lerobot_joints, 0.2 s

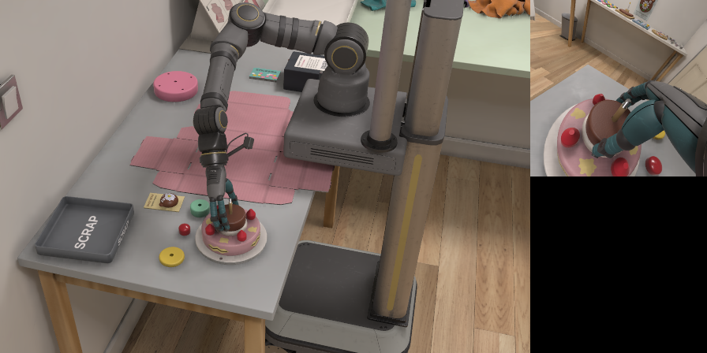R joints -3 76 72 98 -57 32 0, 235 452 81, -34 0 -94, 1 100 0, 71, tips 12 -2 105, 17 80 106, 3 82 105. Torso joints 577. Base. Camera -126 1564 1120, 19 -76 -62, -97 -25 1
{"j1.pos": -3.3, "j2.pos": 76.2, "j3.pos": 71.7, "j4.pos": 97.9, "j5.pos": -56.7, "j6.pos": 32.0, "j7.pos": -0.1, "grip.pos": 88, "thumb_x.pos": 12.5, "thumb_y.pos": -1.8, "thumb_z.pos": 104.9, "index_x.pos": 17.5, "index_y.pos": 80.4, "index_z.pos": 105.6, "middle_x.pos": 3.3, "middle_y.pos": 82.3, "middle_z.pos": 105.2, "t1.pos": 577.2, "forward.pos": 0.0, "left.pos": 0.0, "turn_left.pos": 0.0}

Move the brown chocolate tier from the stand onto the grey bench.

{"j1.pos": -3.4, "j2.pos": 76.2, "j3.pos": 71.5, "j4.pos": 98.0, "j5.pos": -56.8, "j6.pos": 31.8, "j7.pos": 0.0, "grip.pos": 81, "thumb_x.pos": 12.4, "thumb_y.pos": 0.1, "thumb_z.pos": 104.7, "index_x.pos": 17.5, "index_y.pos": 78.9, "index_z.pos": 105.7, "middle_x.pos": 3.3, "middle_y.pos": 78.7, "middle_z.pos": 105.2, "t1.pos": 577.2, "forward.pos": 0.0, "left.pos": 0.0, "turn_left.pos": 0.0}
